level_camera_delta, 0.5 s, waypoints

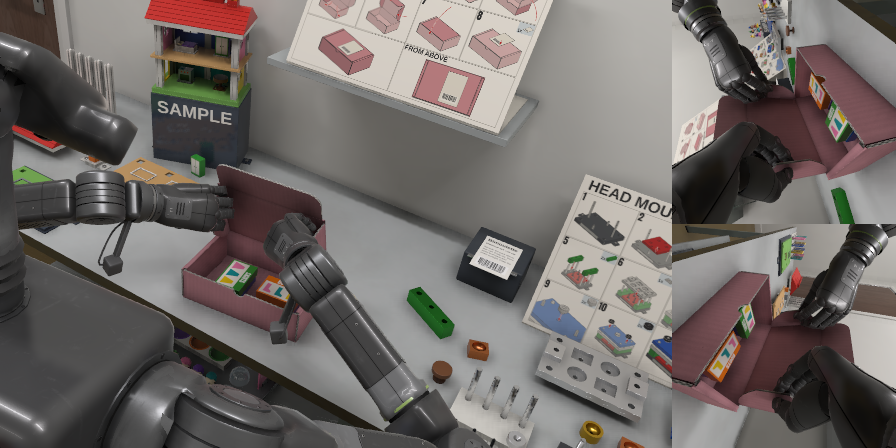R 32 649 830, 43 52 73, -83 -8 55, 0, tips 16 36 123, 21 48 123, 4 47 125, -12 52 119, -27 51 108. L -136 649 902, 22 52 83, -97 8 21, 0, tips 16 -45 121, 23 -56 125, 4 -57 124, -12 -59 121, -27 -61 109. Base. Camera 793, 7 58 81, 99 -13 0

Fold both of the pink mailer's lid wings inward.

R488543474555500477500t502530485i498483490m502487492r500501500l500500500 L489543474557500477500t508471482i497521489m501508496r500503499l500501500 B500500500
